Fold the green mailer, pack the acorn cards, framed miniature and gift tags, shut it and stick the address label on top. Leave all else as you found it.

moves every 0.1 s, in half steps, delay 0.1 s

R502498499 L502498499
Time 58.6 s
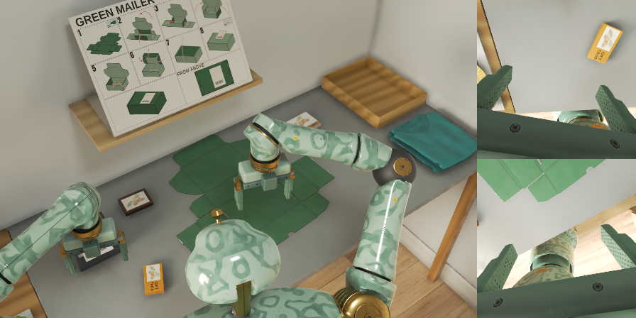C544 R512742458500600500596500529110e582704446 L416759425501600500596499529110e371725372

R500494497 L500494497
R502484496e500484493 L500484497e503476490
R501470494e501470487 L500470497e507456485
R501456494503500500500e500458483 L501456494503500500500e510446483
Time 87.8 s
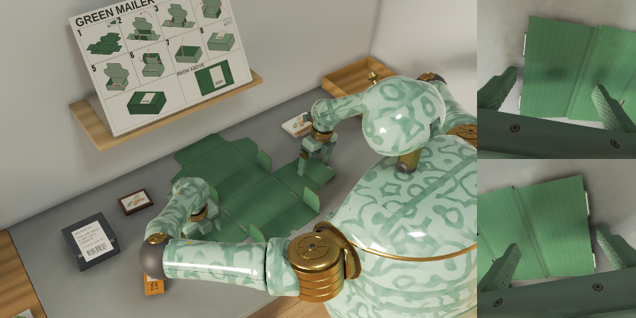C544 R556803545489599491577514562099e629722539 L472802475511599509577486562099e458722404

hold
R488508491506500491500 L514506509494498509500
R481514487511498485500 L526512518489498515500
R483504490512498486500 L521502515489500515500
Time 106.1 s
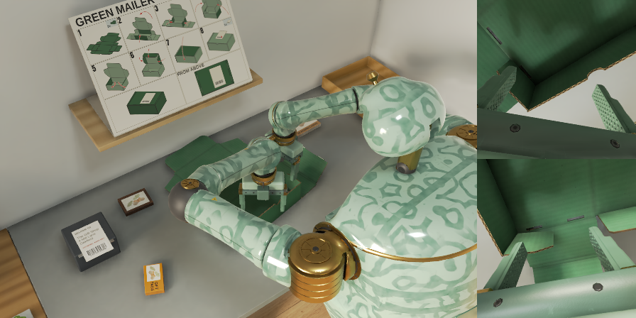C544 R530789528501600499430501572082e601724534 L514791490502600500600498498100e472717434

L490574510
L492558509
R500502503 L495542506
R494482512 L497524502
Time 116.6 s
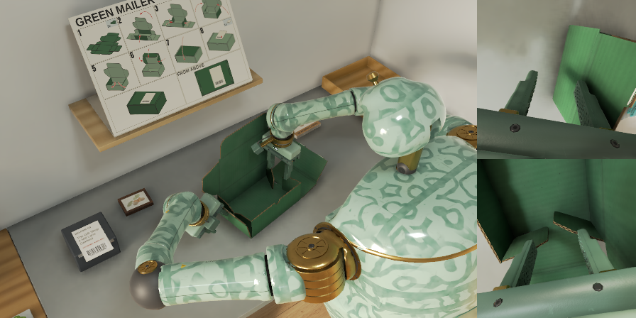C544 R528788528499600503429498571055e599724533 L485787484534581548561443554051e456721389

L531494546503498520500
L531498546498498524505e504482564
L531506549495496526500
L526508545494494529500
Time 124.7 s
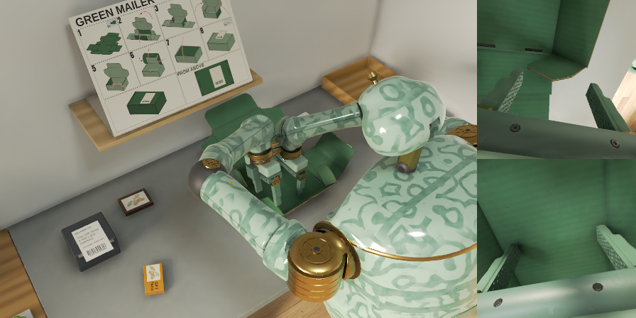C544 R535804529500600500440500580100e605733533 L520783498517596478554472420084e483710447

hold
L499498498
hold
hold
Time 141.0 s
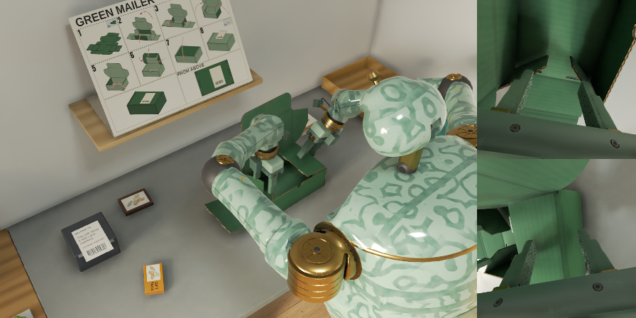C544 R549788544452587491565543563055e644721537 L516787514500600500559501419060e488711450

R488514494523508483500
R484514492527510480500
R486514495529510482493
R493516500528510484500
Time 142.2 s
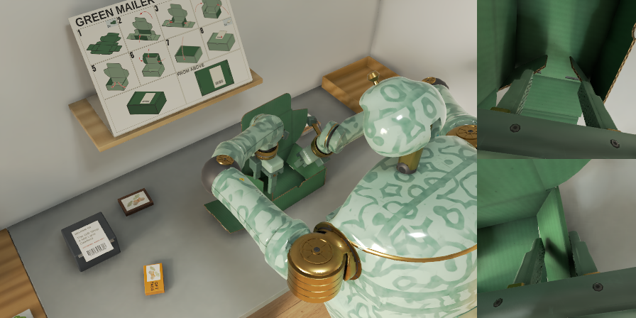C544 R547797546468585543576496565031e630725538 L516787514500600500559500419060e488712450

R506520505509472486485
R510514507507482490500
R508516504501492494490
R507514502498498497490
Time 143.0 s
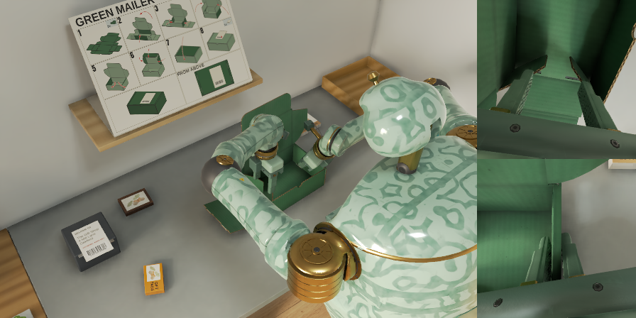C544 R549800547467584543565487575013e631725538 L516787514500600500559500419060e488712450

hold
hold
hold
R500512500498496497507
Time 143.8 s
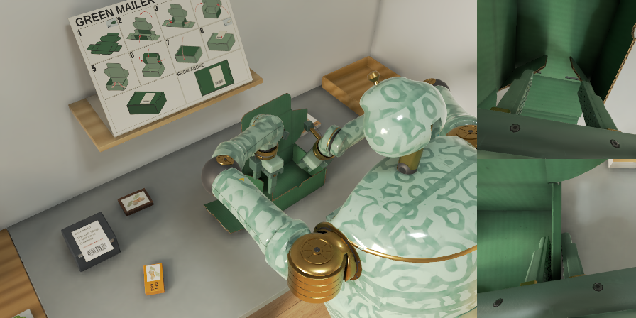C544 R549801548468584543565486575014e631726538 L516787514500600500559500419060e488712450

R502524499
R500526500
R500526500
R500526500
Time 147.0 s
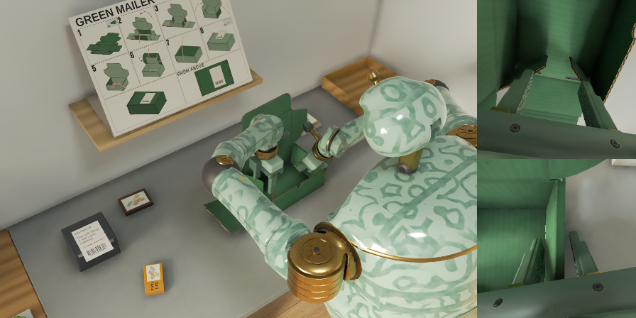C544 R549801547468585542564486576031e631726538 L516787513500600500559500419060e488712450

R504522505501500502497
R502524506
R502528506501500502497
R502528506
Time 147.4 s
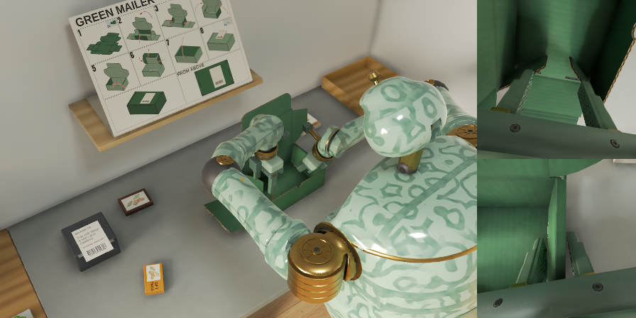C544 R549802547469586541564487576026e630726538 L516787513500600500559500419060e488712450

R502528506504500502497
hold
R503526508506500501497
hold
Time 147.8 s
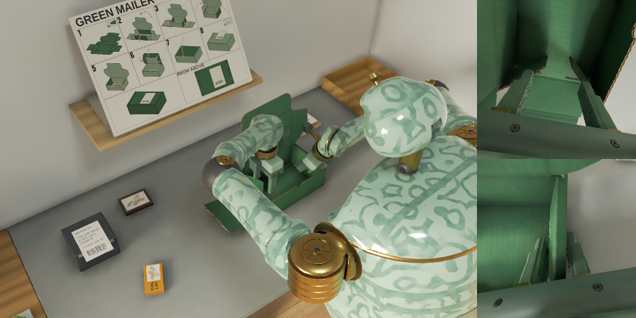C544 R548802546468586540563488576022e631726538 L516787513500600500559500419060e488712450

hold
R504516509507502502490e499504498
R504504509507502502490e500498500
R502496506507498502491e506500501
R499488506507496502492
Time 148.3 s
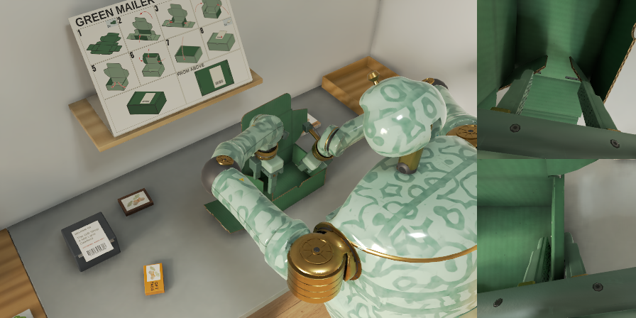C544 R549802547470586541565487575014e630725538 L516787513500600500559500419060e488712450

R498488504506496505493
R497488502506496505493
R498494501505496504493
hold
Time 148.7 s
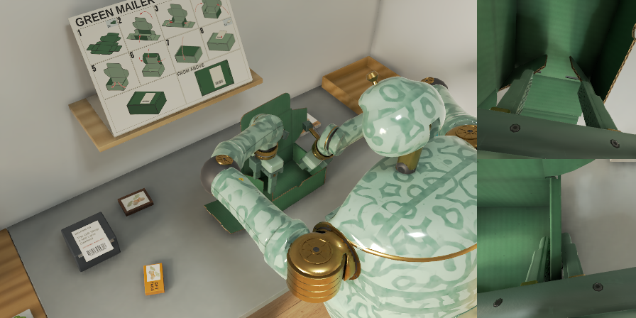C544 R549801547471586541565486574013e630725538 L516787513500600500559500419060e488712450

hold
R498502501505494506507
R498510501
R498512501505496504500
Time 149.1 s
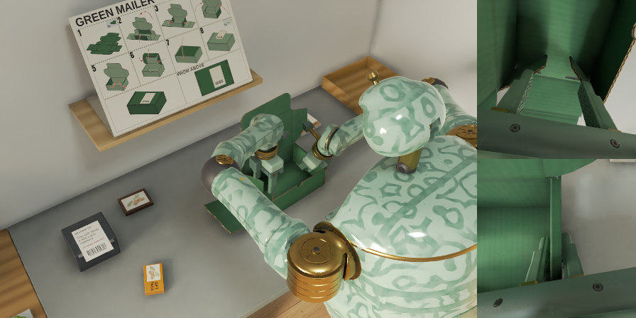C544 R549802547469586541565487575014e630725538 L516787514500600500559500419060e488712450

R498514501
R498520501
R498524501
R498528501
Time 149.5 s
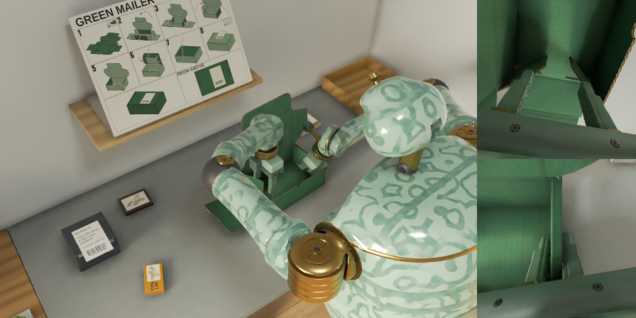C544 R549802547469586542565487575014e630726538 L516787514500600500559500419060e488712450

R498532501
R500536500
R500538500503498500507
hold
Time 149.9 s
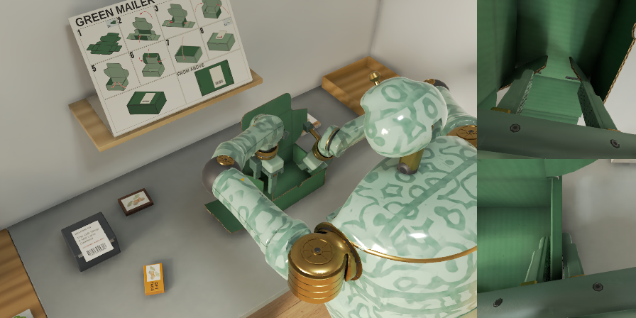C544 R549802547469586541565487575014e630726538 L516787514500600500559500419060e488712450

hold
R498532501
hold
hold
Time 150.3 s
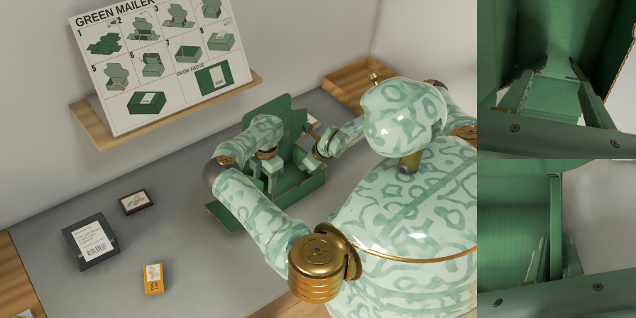C544 R549803547470586541565487575014e630726538 L516787514500600500559500419060e488712450

hold
R497532502504498505510
R497532502505498506507
R497534502
R500536503
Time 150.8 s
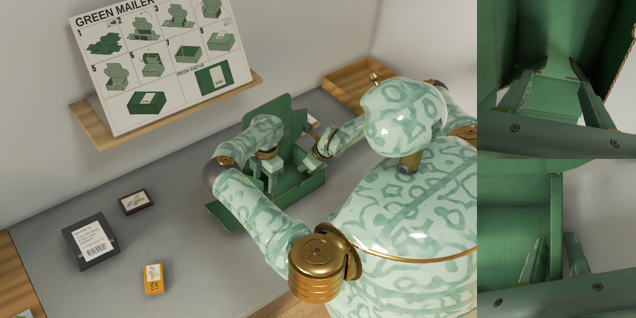C544 R549803547469586540564488576021e630726538 L516787514500600500559500419060e488712450

R500536503507500502500
R501532504507500502513
R499514506505506506500
R499496506503514510523
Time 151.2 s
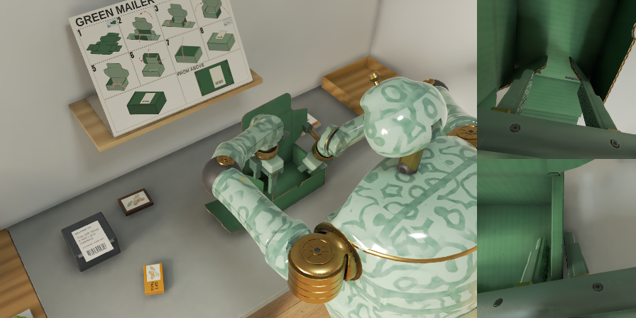C544 R549803547470587539564488576034e630726538 L516787514500600500559500419060e488712450

R499490506500524517500
R498490504497528517500
R498494501498520511500
R498498501499508506500
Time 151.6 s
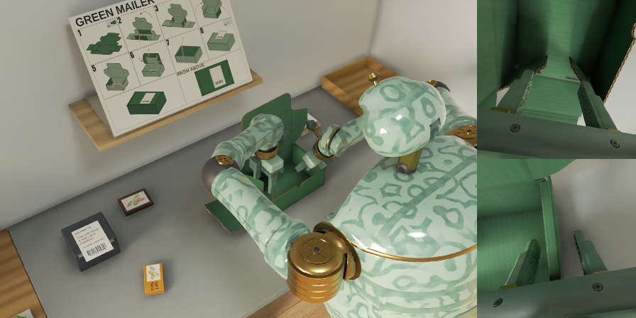C544 R549801547469585542576496565045e632728538 L516787514500600500559500419060e488712450

hold
hold
R500502500500500500461 L498482497500496500500
L497452492500488500494e490458493
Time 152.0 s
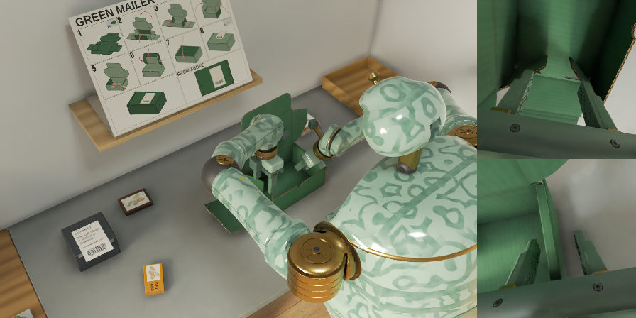C544 R549801548468585542577498564045e632728537 L516787513500600500559500419060e487711450

L496440481501466502500
L494450465501444502495
L490466460500434500500
L487478462499432498493
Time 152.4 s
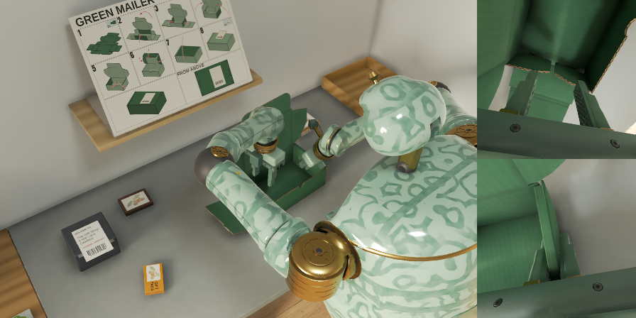C544 R549801548468585542577498563009e632727537 L515776508499600501580501440049e483699446

R500500500502500499497 L484486465500432497500
R499500498502500499497 L481492467500434497493e481468477
R499500498500500500497 L473498473501432494500e479474475
R500500500500500500497 L466502478501432492492e475482469
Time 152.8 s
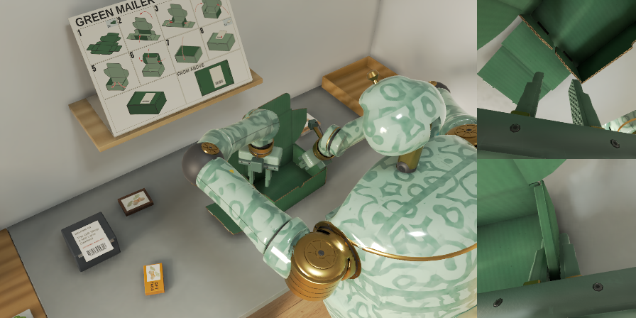C544 R549801547468585542577498563009e632728537 L510773501502600501600498492035e478692441

R500500500500500500497 L462504478503434488500
R502500499500500500497 L459506478505436484491
R502500499500500500497 L453510477506436478500
R500500500502500499497 L444512474508440474492
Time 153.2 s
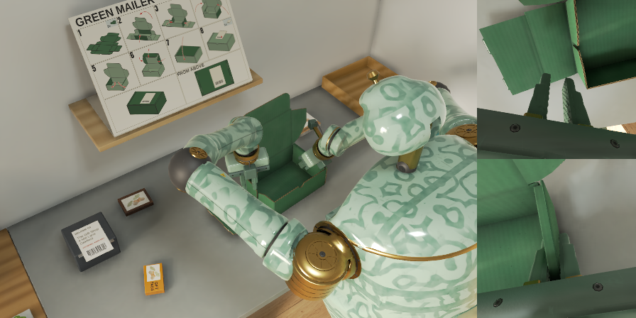C544 R549801548468585542577498563009e632727537 L501775496512599507591486539018e470692431

R500500500502500499497 L431518466515454469500
R500500497500500500497 L419526457522468462500
R500500497500500500497 L419542453525484457500
R499500498500500500497 L427558454529494459500
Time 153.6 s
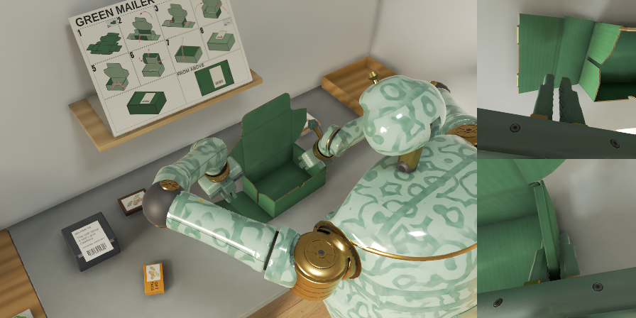C544 R549801547468585542577498564009e632728537 L487779490531592523573461556009e458704408

R501500502500500500497 L452572468530500463500
R501500502502500499497 L477578482528500467503
L495574494521500475503
R502500499500500500497 L504560499513500483500
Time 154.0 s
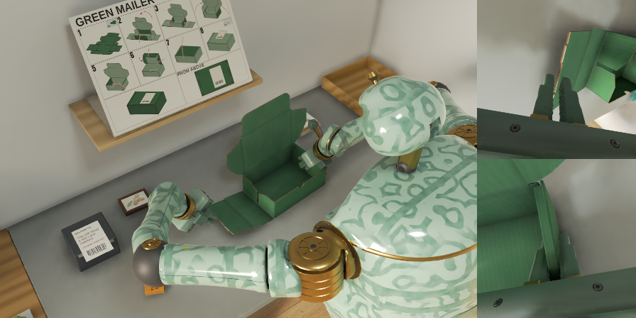C544 R549801548468585542577497564009e632728537 L478793484553574541558433546012e458724396

L517538510507500492496
L526514518503500498497
R500500500500500500497 L525490521501500502500
R500500500500500500497 L522478516498500504504
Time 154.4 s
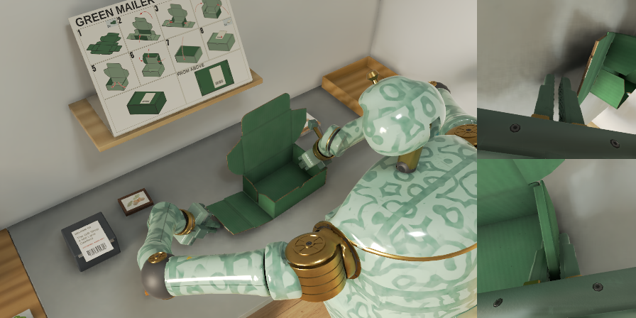C544 R549801547468585542577498564009e632728537 L481800487557569545554428543008e459729399

L519478516495500506500
L521486515493500508500
L523492518494500509500
L526500518494500509500
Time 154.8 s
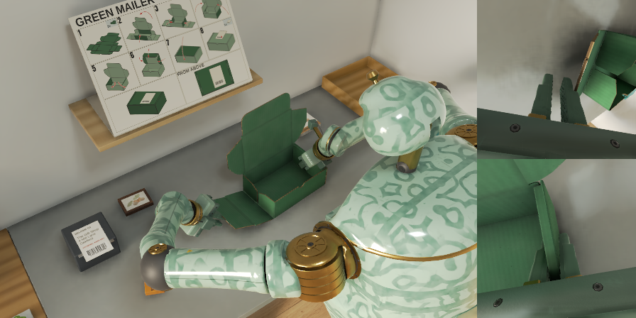C544 R549801548468585542577497563009e632728537 L485796490553573542557432546012e459725402

L519502513495502506500
L509502506497502502503
hold
L506502501500500500500
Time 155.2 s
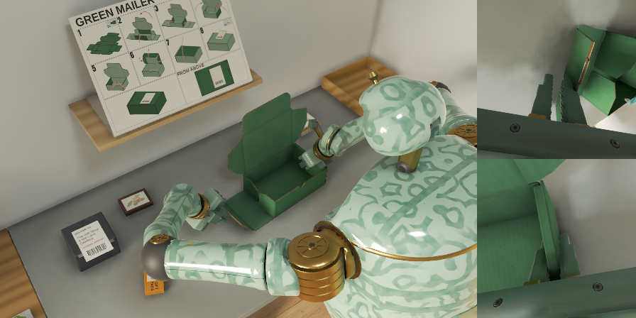C544 R549801548468585542577497563009e632727537 L488796492550577540560436547014e459724405

hold
hold
hold
L506512505493502508500
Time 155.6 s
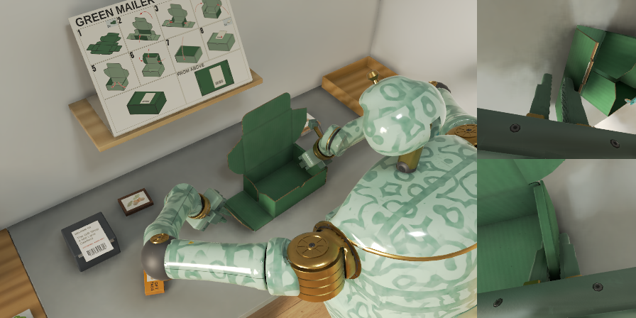C544 R549801548468585542577497563009e632728537 L488796492550577540560436548015e459723405

L508524511486502518500
L513528515484500519500
L513518515487500517500
L514506509491500512500
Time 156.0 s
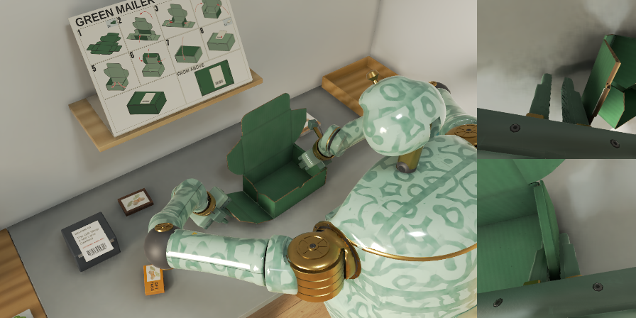C544 R549801548468585542577498564009e632728537 L490800494542585533566447552015e461721414

L513498508496500505503
R502498499502500499497 L512488506502500499500
L509478506505500494514
L509470506507500490500
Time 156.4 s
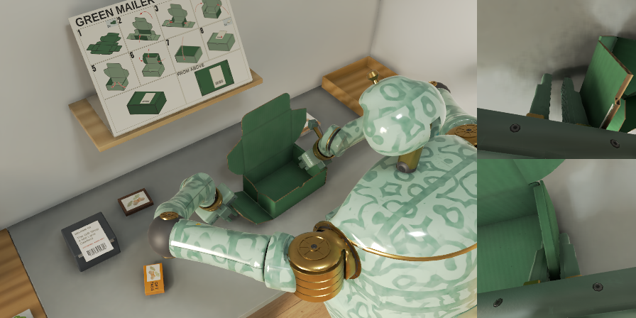C544 R549801548468585542577497564009e632728537 L492799496540586532568449553016e461719415

R499500498 L510472507509500488510
L513472511507500492500
L515474511504500495504
L521470519504500499500
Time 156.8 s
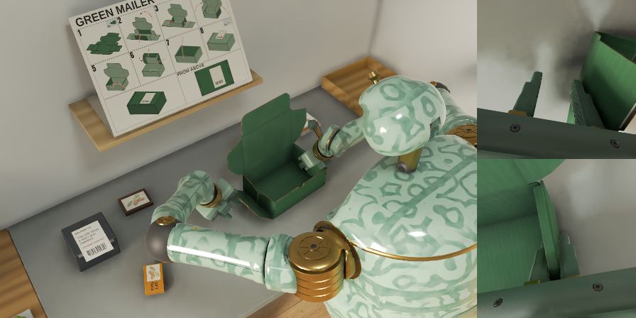C544 R549801547468585542577497563009e632728537 L495793498546581536564442550042e461719413

L527470527508500504506
L532472534510500507500
L534480537510500507503
L536486538510500510500
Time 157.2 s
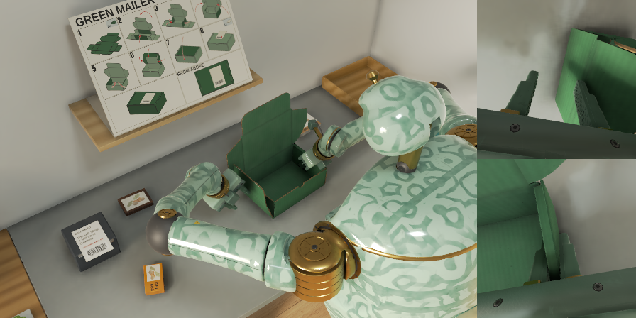C544 R549801547468585542577498563009e632728537 L500788504543581540566442547050e462716418

L534490537508500514500e519468546
L532490536504498519500
L536488538503498520507
L540494538503496520500
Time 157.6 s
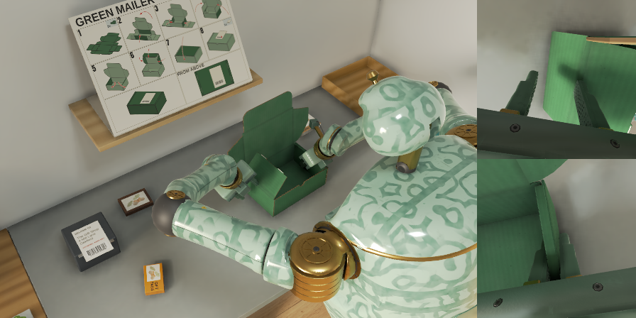C544 R550801549468585542578498563009e634727537 L505787510532585543573449546052e466707427

L546498539504496519500
R500500500500500500500 L500500500500500500500
R499500498 L499500496500500493500
R495500496
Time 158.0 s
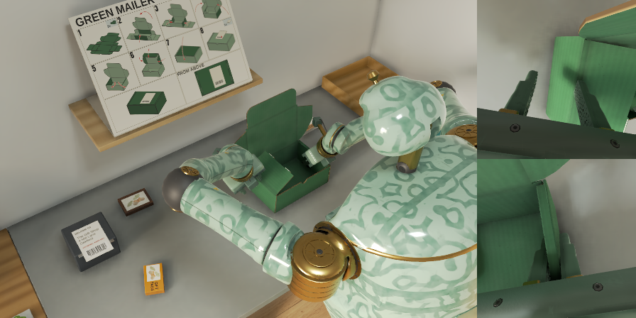C544 R552801551468585543579499562009e636727537 L505786512524587542576456548055e468704430

hold
R498500497502498499497
R496500495502498499497
R496500495500498500497 L505496504502500499500
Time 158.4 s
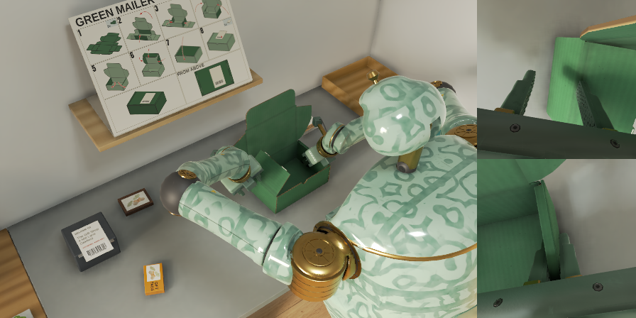C544 R552801551469585543579498562009e635727537 L505786512523587543576456548055e468703431

R496500495500498500497 L508490504503500500500
R498500497500498500497 L518486511506500501500
L527488517
R498500497500500500497 L535496524501500502500
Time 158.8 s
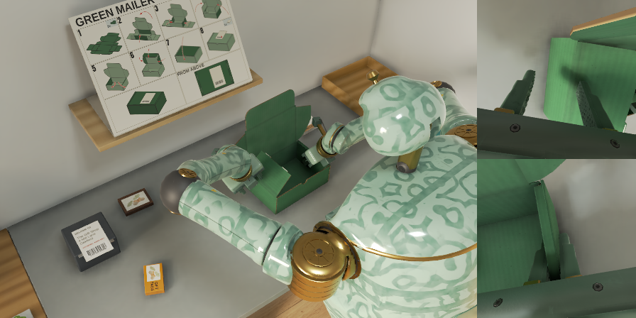C544 R552801551468585543578498562009e635727537 L508784514523586545576456547055e470702432

R498500497500500500497 L537506527500500503500
R499500498500500500497 L527510520500500503500
R499500498500500500497 L512508509
R499500498500500500497
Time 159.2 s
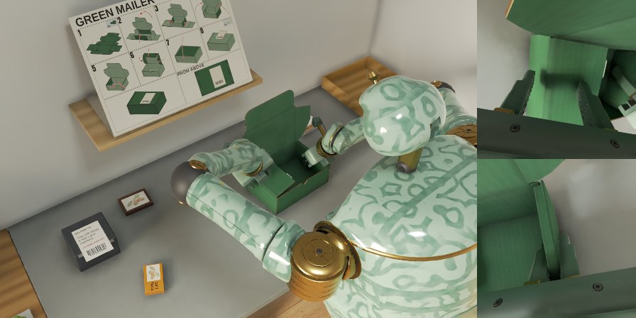C544 R552801551469585543578498562009e635727537 L514785518522587544577457547056e474703437

R499500498500500500497
R500500497500500500497 L500500500
R500500497500500500497
R499500498500500500497
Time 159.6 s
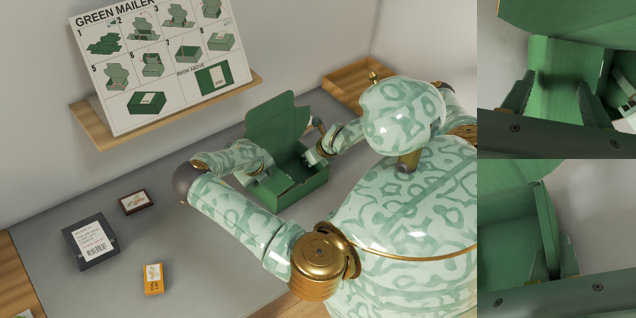C544 R552801551469585543579498562009e635727537 L514785518522587544577457547056e474703437

R499500498500500500497 L504504502497496510500
R500500500500498500497 L508510507492492523500
L510514510489492533500
R502500499500500500537 L508514511490490534493e555490549
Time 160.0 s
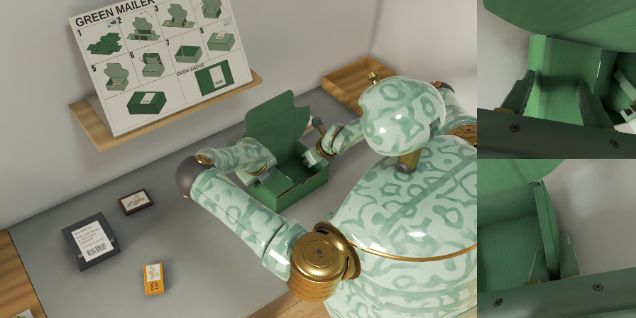C544 R552801550468585543578498562009e635727537 L515787519508591541580470552056e480699444

L503514508492490533500e550500541
L498516504496490528489e537512530
L494516502497492527500e533510525
L493516500499492526493e532514524
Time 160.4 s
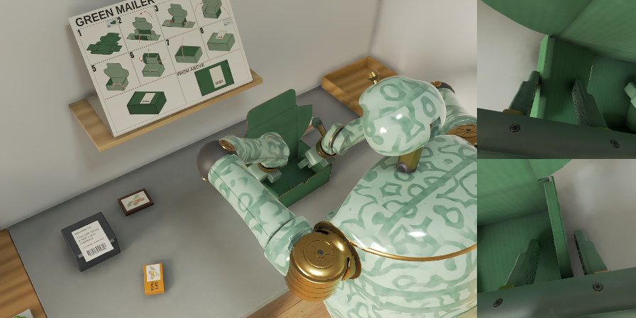C544 R552802550469585543579498562046e635728537 L515790520488592537581487558044e489700451

L490518500505492526500e525522517
L489524498515494527496e515534511
R500500500 L489526498512506523500e501542502
L489524498499520518497e490542493
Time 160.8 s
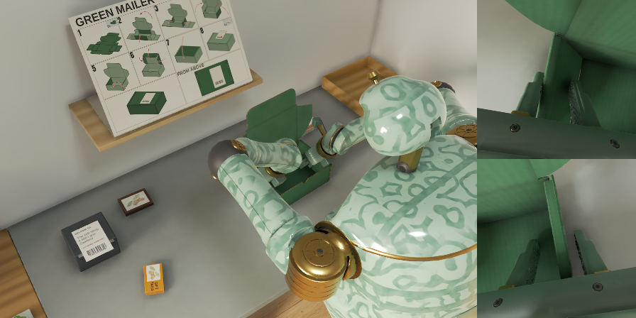C544 R552801550469585543578498562046e635727537 L513795520468585542580501560034e492706453

L489520495489528515500e490530493
L491518494489530515490
L492516493493522510490
L490518490492510506490e491516494
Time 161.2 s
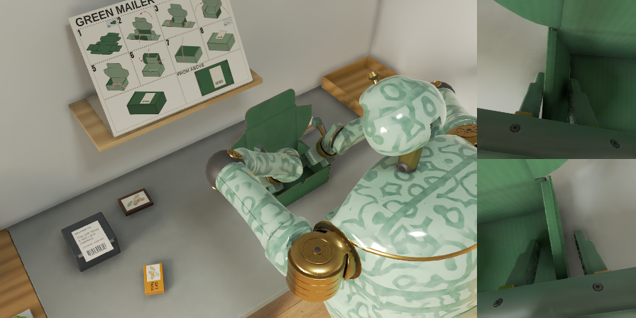C544 R552801550469585543578498562046e635727537 L511797520468584544589510545029e490709452

L489518488494504505490e494518495
L490518490494502505490
hold
L491518492492500506490
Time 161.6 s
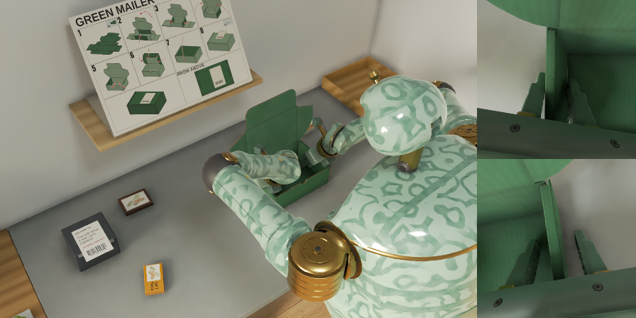C544 R552801550469585543579498562046e635727537 L511797520469584545590510543025e488710451

L491518492492500506490
L492518493494502505490
L494518495494502505490
L496516495495500504491
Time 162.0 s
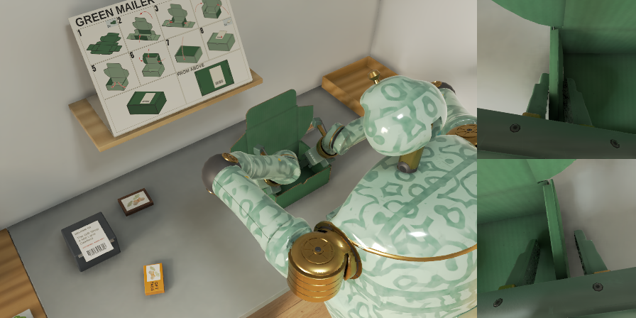C544 R552801550469585543578498562046e635727537 L510798519469585543590511543014e488711450

L498508497497500502493
L498508497497500502493
L498508497497502502493
hold
hold
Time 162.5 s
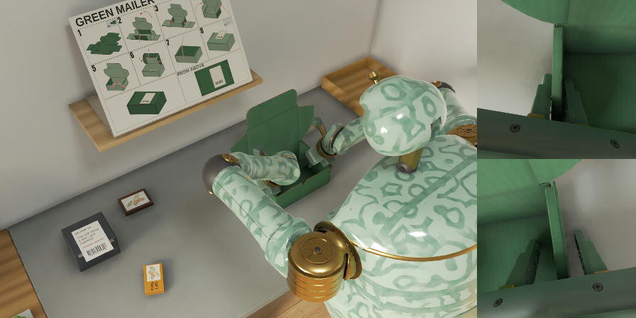C544 R552801550469585543578498562046e635727537 L510798519469585543589511543013e488711451

R502498499
hold
R500500500
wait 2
L499512498496502505507
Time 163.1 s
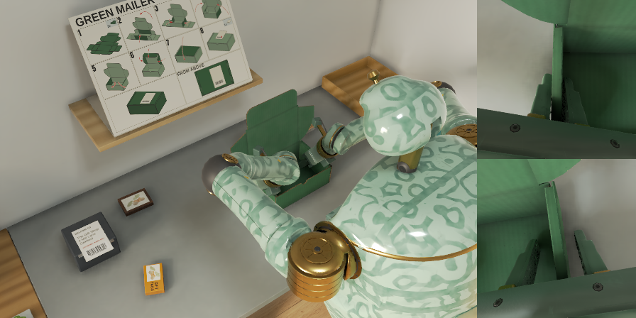C544 R552801550469585543579498562046e635727537 L510798519469585543590511543013e488711451

L500518500
L500522500
L502524499497500502507
L500524497
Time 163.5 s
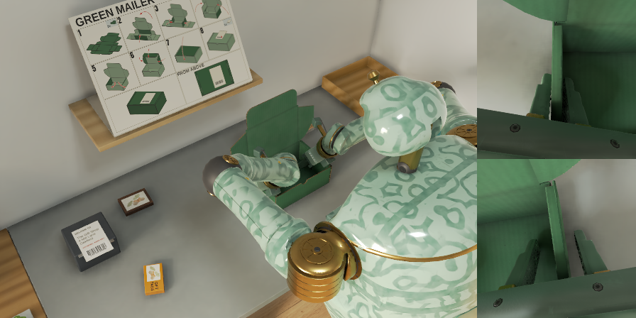C544 R552801550469585543578498562046e635727537 L510800519468584543590512542015e489712451

L500524497
L500526497
L500528500
L500528500
